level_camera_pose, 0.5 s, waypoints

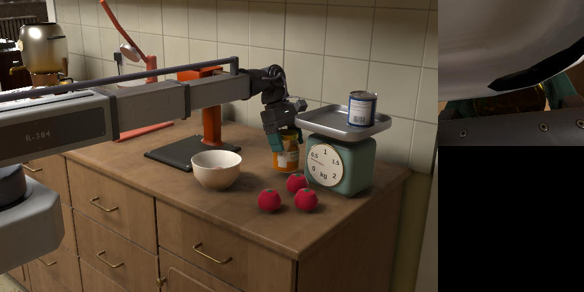R 182 458 1230, 25 93 -28, -74 0 -67, 69. Camera 554, 0 35 94, 100 1 0
R545615558525593472426500433069

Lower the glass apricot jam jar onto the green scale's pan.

R542614562525593472426500433059
